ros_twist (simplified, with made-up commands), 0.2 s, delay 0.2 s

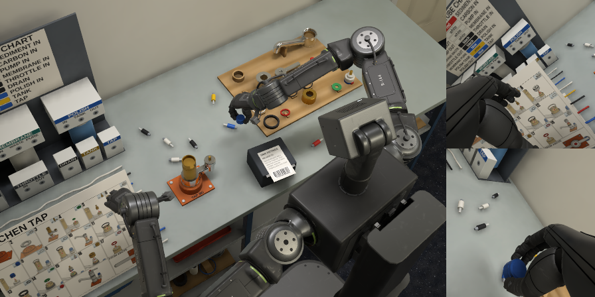R 517 -70 151, 0 -1 -100, 97 26 0, 21, tips 13 21 105, 20 54 106, 5 55 105, -8 36 48, -18 35 43. L 394 410 301, 0 0 -100, -100 0 0, 81, tips 13 10 103, 18 -89 104, 3 -90 105, -11 -90 102, -24 -88 86. Base. Camera -259 667 1597, 42 -36 -83, -65 -76 1

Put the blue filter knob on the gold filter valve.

right_twist: {linear: {x: -0.047, y: 0.198, z: -0.022}, angular: {x: -0.01, y: 0.01, z: 0.39}}
right_gripper: {position: 0.006}
right_thumb: {thumb_x: 0.000, thumb_y: 0.000, thumb_z: 0.000}
right_index: {index_x: 0.000, index_y: 0.000, index_z: 0.000}
right_middle: {middle_x: 0.000, middle_y: 0.000, middle_z: 0.000}
right_ring: {ring_x: 0.000, ring_y: 0.000, ring_z: 0.000}
right_little: {little_x: 0.000, little_y: 0.000, little_z: 0.000}
left_twist: {linear: {x: 0.000, y: 0.000, z: 0.000}, angular: {x: 0.00, y: 0.00, z: 0.00}}
left_gripper: {position: 0.081}
left_thumb: {thumb_x: 0.000, thumb_y: 0.000, thumb_z: 0.000}
left_index: {index_x: 0.000, index_y: 0.000, index_z: 0.000}
left_middle: {middle_x: 0.000, middle_y: 0.000, middle_z: 0.000}
left_ring: {ring_x: 0.000, ring_y: 0.000, ring_z: 0.000}
left_little: {little_x: 0.000, little_y: 0.000, little_z: 0.000}
cmd_vel: {linear: {x: 0.000, y: 0.000}, angular: {z: 0.00}}
